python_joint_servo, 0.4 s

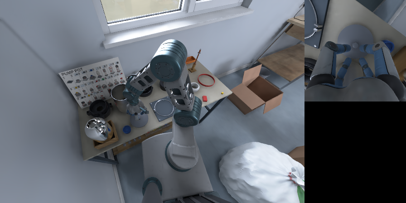R joints 16 -76 20 130 0 30 -30, 367 211 78, 0 0 -100, 0 100 0, 42, tips 0 -30 158, 30 0 157, 0 31 158, -30 0 157. Torso joints 585. Base. Camera 9 154 783, 53 -8 -84, -14 -99 0
arm.servo_j([0.278, -1.329, 0.350, 2.274, 0.001, 0.521, -0.521])
arm.gripper.move(0.042)
arm.move_thumb(0.000, -0.030, 0.158)
arm.move_index(0.030, 0.000, 0.157)
arm.move_middle(0.000, 0.031, 0.158)
arm.move_ring(-0.030, 0.000, 0.157)
torso.move(0.585)
base.move(0.000, 0.000, 0.000)

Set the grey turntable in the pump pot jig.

arm.servo_j([0.276, -1.328, 0.377, 2.276, 0.002, 0.489, -0.520])
arm.move_index(0.031, 0.000, 0.158)
arm.move_ring(-0.031, 0.000, 0.158)
